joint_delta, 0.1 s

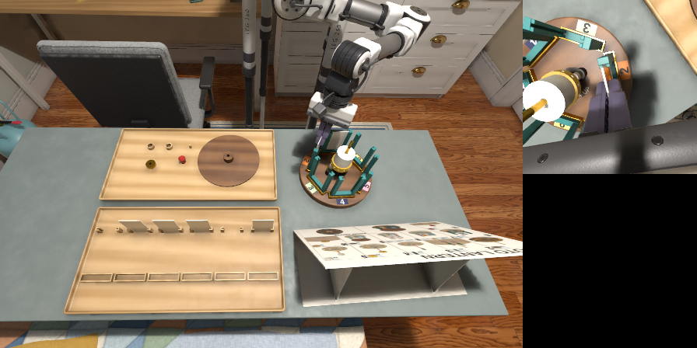R joints -107 78 86 141 100 89 -21, 536 172 940, 23 -4 -97, -21 -98 -1, 1. Torso joints 679. Base. Camera 1018 111 1509, -50 -11 -86, -25 97 2

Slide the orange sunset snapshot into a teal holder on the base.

R493489533499531487505499 B500500500
